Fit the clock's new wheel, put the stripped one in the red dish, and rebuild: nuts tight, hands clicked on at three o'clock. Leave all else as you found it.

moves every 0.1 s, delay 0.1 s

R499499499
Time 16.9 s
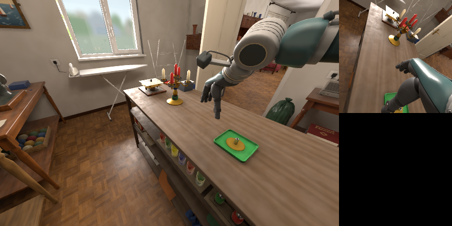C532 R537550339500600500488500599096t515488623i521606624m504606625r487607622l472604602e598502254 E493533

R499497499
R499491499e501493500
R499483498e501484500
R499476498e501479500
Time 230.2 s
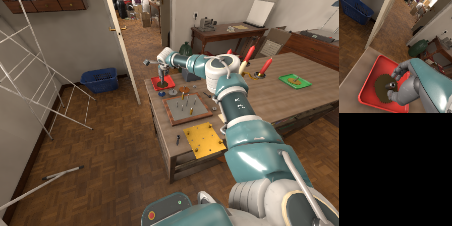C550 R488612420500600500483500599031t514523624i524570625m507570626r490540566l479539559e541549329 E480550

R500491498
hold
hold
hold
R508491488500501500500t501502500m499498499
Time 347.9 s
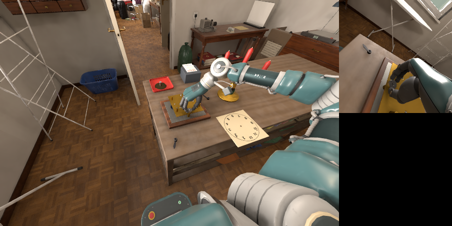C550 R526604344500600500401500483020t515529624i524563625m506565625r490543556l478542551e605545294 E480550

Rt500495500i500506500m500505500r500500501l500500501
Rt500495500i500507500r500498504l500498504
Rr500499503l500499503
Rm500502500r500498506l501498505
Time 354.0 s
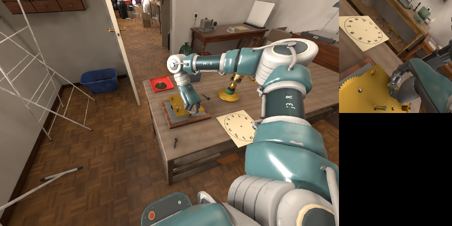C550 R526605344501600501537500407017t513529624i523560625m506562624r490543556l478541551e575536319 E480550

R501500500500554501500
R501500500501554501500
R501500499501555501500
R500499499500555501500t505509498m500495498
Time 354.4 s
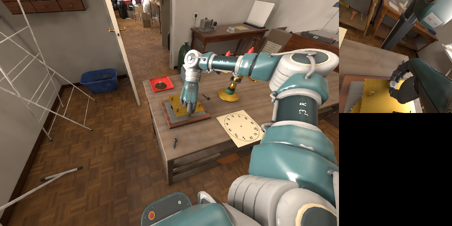C550 R526605344501600501461501408016t513531624i523561625m506563625r490543556l478541551e587540312 E480550

R500499500500554501500
R500500500501554501500t505504499i500496499m500497499
R501500500501554501500r500499502l500500501
R500500500501546502500t501501500i499498499m500498499r500499501
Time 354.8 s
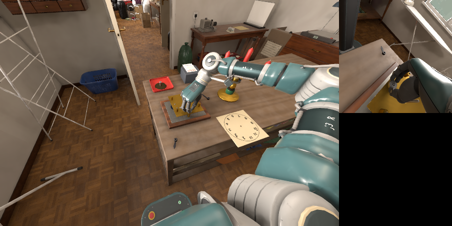C550 R526604344502600499408501461014t517533623i524560625m507564625r490543556l478541551e602544299 E480550

R500500501501526502500t497499500i499500500m500499500r500500499l501500500
Rt497498500i500502500m500500499r500501499l500500499
Rt498497500i500503500m500501499
Rt499497500i500503500
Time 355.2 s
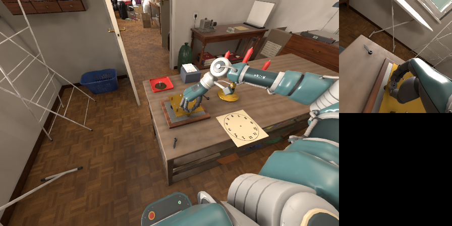C550 R526604344500600499402500482017t515531623i524561625m507565625r490543556l478541551e605545295 E480550

Rt499497500i500503500m500502500
Rt500494501i500508500m500505501r500499502l501499502
Ri500508500m500505501r500500504l501499503
R499499499501500500500r500499504l501497504
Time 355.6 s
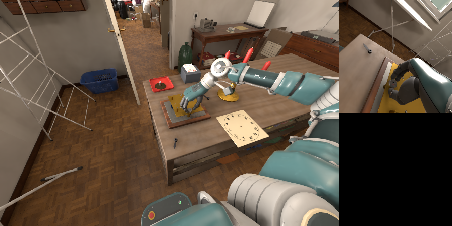C550 R526605344500600500402500482029t515525624i524570625m507569625r490542558l478540553e605546294 E480550

Rt500498500i500501500l501499505
Rr500497504l500500503
Rm499500500r500498504l500500502
R500498499500493500500r500499504l500500502e496496505
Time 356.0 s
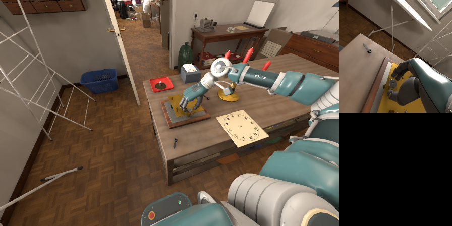C550 R526604344500600501402500482032t515524624i524571625m507571625r490540563l478539557e606546294 E480550

R500497499500473500500r500500502
R499498499500456499500r500500502l500500502
R498499499500449499500e467489534
R499499499500448500500
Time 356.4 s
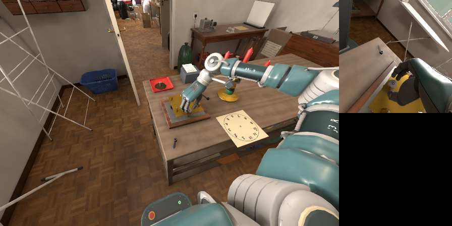C550 R526604344500600501424501435032t515524624i524571625m506571625r490540566l478539559e596542304 E480550

R500500498500448500500
R500501498500448499500
R499501499501448499500e467495522
R499502499500449499500
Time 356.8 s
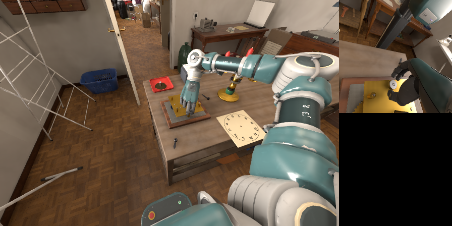C550 R526604344499600501490501400032t515524624i524571625m506571625r490540566l478539559e582540315 E480550

R500502499500449499500e474495514
R500502498500448499500
R499501498501448499500e483492507
R499501499500457500500e486484503
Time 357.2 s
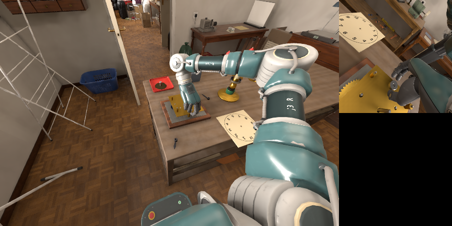C550 R526605344500600501561501421032t515524624i524571625m506571625r490540566l478539559e573537320 E480550

R499500499500476500500
hold
hold
hold
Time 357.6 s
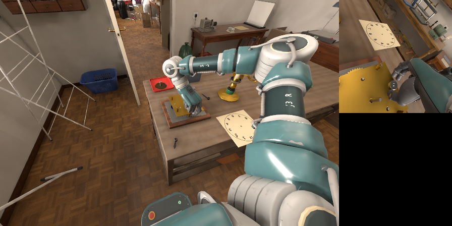C550 R526605344500600501577501436032t515524624i524571625m506571625r490540566l478539559e571533320 E480550

Rt500503500i500496500m500496500
Rt500504500m500495500
Ri500496500m500495500
Rt500503500i500496500m500495500
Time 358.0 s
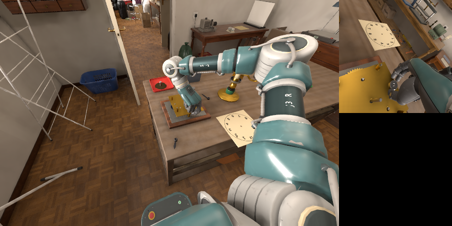C550 R526605344500600501576501435025t515527624i524567625m506566625r490540566l478539559e571533320 E480550

Rt500500501i500496500m500495500
Rt500498500i500496500m500495500
Ri500496500m500499500
Ri500496500
Ri500495500
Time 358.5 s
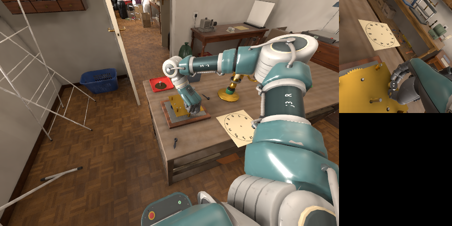C550 R526605344500600501576501435022t515525624i524561625m506562626r490540566l478539559e571533320 E480550

Ri500495500
Rt501503500i500499500m500498499
Rt501510498i499496498m500495498r500500498l501500499
Rt502517496i498493497m500492497r500500497l501500497
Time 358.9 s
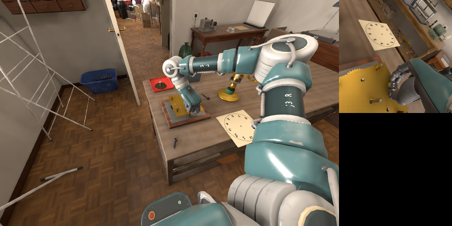C550 R526605344500600501576501435019t515527624i524559626m506562625r490540566l478539559e571533320 E480550

Rt501513497i499494498r500500497
Rt501513497i499493498r500500497l501500497
Rt501512497m500492497r500500497
Rr500500497l501501498
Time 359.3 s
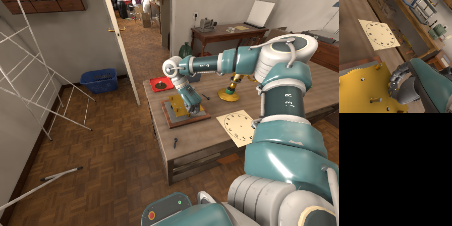C550 R526605344500600501576501435017t515528624i524559625m506561625r490540562l479539556e571533320 E480550

Rr500500497l500500498
hold
Rr500501497l500500498
hold
R499499499
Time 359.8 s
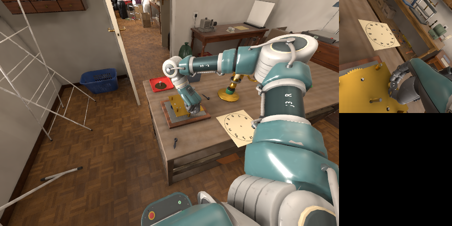C550 R526605344500600501576501435017t515528624i524558625m506561625r491540558l479539553e571533320 E480550

Rr499501499l500501499
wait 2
R498499499r500501499l500501499
R497499499500502500500
R497499498500515500500t501513497r500502499l500501499
R498498498500529500500t502515496i498492497m499491496
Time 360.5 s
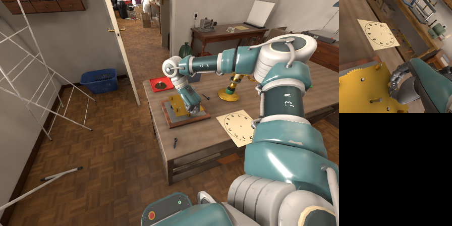C550 R526605344500600500574500433017t515528624i524559626m507561625r490542556l478541551e571533320 E480550

R498498499500537500500t502517495i498490496m499490496
R498498499500539500500t502518494m499489495e512503495
R498498498500539501500
R498498499501539501500
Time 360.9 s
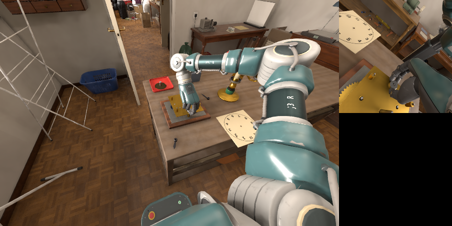C550 R526605344501600500530500405016t513529624i525558625m506562626r490543556l478542551e574536319 E480550

R498498499500539501500
R497498499500539501500t506517495i497492497m500487495
R496498499500538501500t506517495i497492497m499485494e523502485
R496498499501536501500
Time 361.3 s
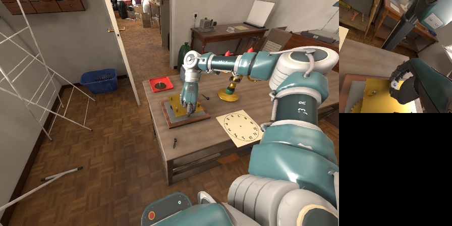C550 R526605344500600500469500405015t512530623i524556625m507564626r490543556l478542551e584538313 E480550

R496498500501524501500
hold
R497499501500502500500
Rt507518495i498490497
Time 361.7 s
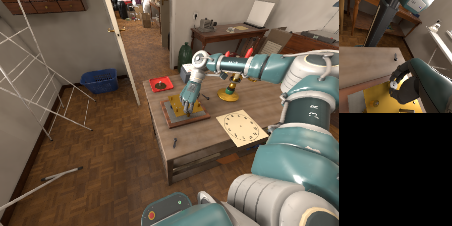C550 R526605344500600500450500413015t513530624i524558625m505561626r490543556l478542551e588538311 E480550

Rt505514497i498493498m500490496
Rt501505499i499497499m500497499
Rt499499500i499500500m500501500
Rt500499500i500501500m500501500
Rt500498499i499501499m500501499
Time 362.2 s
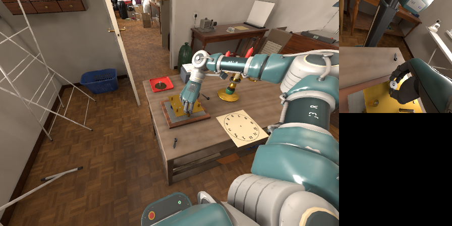C550 R526605344500600500450500413018t513528624i525559626m505563626r490543556l478542551e588538311 E480550

Rt500498499i499501499m500502499
Rt500495500i499506499m500507500r500499501l500499501
Rt501495501i500510500m500507500r500499502
Rt501497501i499511500m501505500r500498506l501498505
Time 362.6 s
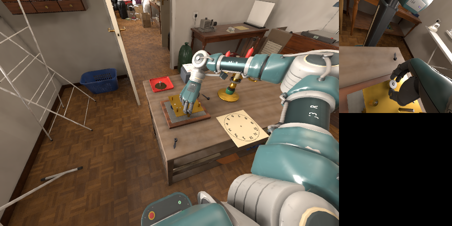C550 R526605344500600500450500413029t513524624i524567625m505569626r490542557l478541551e588538310 E480550

Rt501499501i499505500r500499504l501499504
Rt501500500i499500500r500499506l501498504
R499498498i500498500r500499505l500499504
R499497498500497500500l500500504
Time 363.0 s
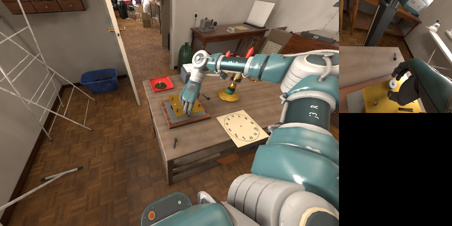C550 R526605344500600500450500413033t514523624i523571625m506571625r490541563l479539556e589538310 E480550

R499497499500481500500
R499499499501463500500r500500501
R499500499501454499500
R500500499500452499500e471493516
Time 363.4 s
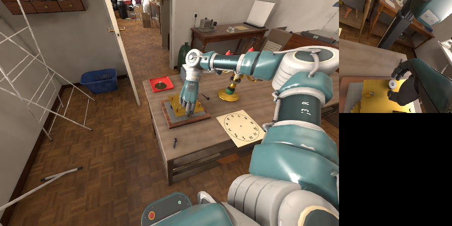C550 R525604344499600501484501401033t515523624i524571625m506571625r490540566l478539559e584537314 E480550

R500499499500452499500
R499498498500453499500
R499499498500453499500
R500500499500456500500
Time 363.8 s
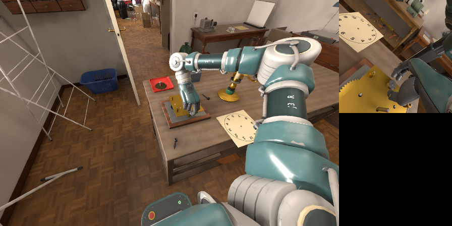C550 R526604344500600501558500419033t515523624i524571625m506571625r490540566l478539559e572534320 E480550

R500502499500472500500e494496502
R499503498
R499502499
R499501499500500500500
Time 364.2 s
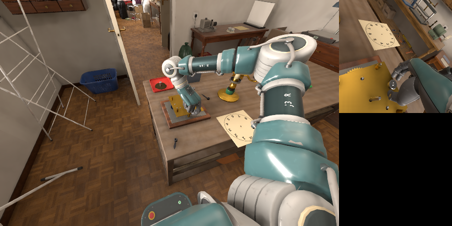C550 R526605344500600500577500436033t515523624i524571625m506571625r490540566l478539559e571533320 E480550

hold
hold
Rt500502500i500498500m500497500
Rt500504500i500496500m500495500
Ri500496500m500495500
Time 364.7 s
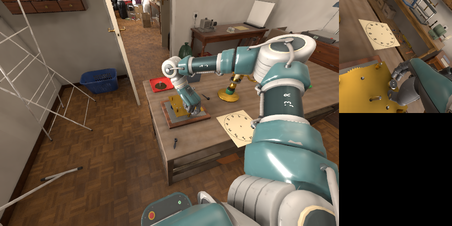C550 R526605344500600500577500436030t515524624i524570625m506569626r490540566l478539559e571534320 E480550

Rt500504500i500495500m500495500
Rt500503500i500495500m500495500
Rt500503500i500495500m500495500
Rt500504500i500495500m500499499
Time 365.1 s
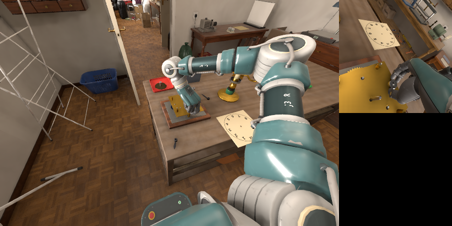C550 R526605344500600500577500436020t515528624i524563625m506563626r490540566l478539559e571534320 E480550

Rt500501500i500499500m500498499
Rt501508498i499497499m500495498r500500499l501500499
Rt501513496i499494498m500492497r500500497l501500497
hold
Rt501513496i499492497m500491497r500500497l501500497
Rr500500497l501500498
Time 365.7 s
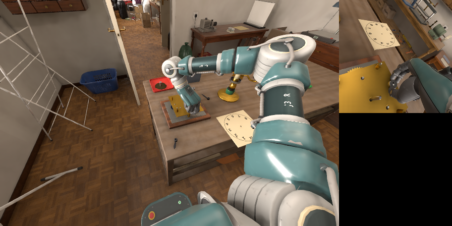C550 R526605344500600500577500436016t515530624i524562625m506562626r490540562l479539556e571534320 E480550

Rl500500498
Ri498493498r500500497l500500498
hold
Rr500501497l500501498
R500499499500503500500
R500499499500516500500
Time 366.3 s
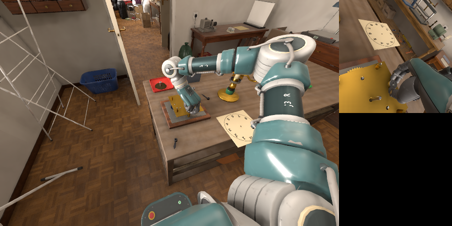C550 R526605344500600500576500435017t515530624i524562625m506562626r490540558l479540553e571534320 E480550

R499499499500529500500i499493498r499501498l500501498
R499499498500536500500
R499499498500538500500t506515496i499493498m499490496r500501499l500501499
R499499498501539500500t508517495i498492497m499489495r500502499
